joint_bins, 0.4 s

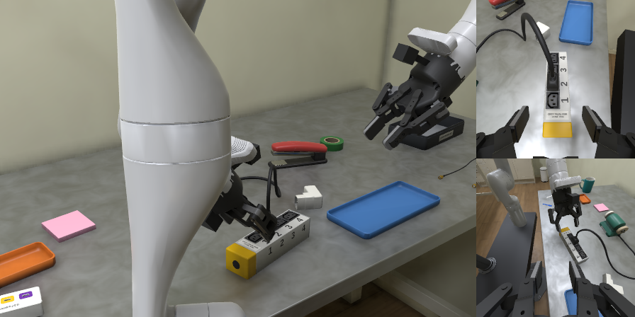R joints 64 -10 63 125 -46 64 109, 317 -122 232, 3 76 -65, 100 -4 0, 42. L joints 22 11 12 135 -72 36 121, 380 100 85, 22 -57 -79, -94 -35 0, 78. Camera -302 483 546, 81 -43 -40, -47 -88 0

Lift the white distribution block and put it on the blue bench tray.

127 127 127 128 129 128 128 125 132 154 117 132 67 119 182 210
